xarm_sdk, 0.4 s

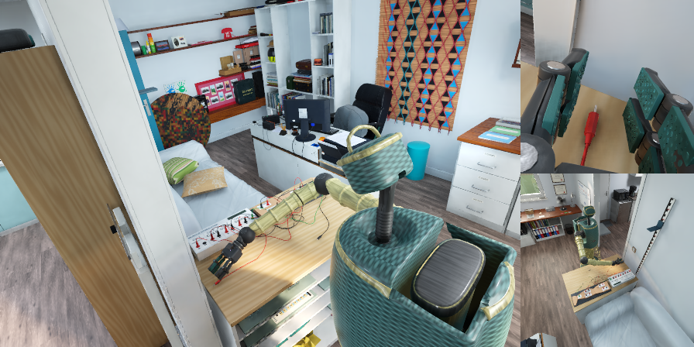R 733 245 891, -3 94 -35, 100 3 0, 44. Base. Camera -257 654 1954, 69 -54 -48, -66 -74 -13
arm.set_servo_cartesian([732.8, 245.2, 891.3, -179.8, -69.5, 91.4])
arm.set_gripper_position(335)
base.move(0.0, 0.0, 0.0)

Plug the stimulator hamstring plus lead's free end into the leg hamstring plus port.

arm.set_servo_cartesian([732.0, 244.3, 883.9, -180.1, -72.2, 90.8])
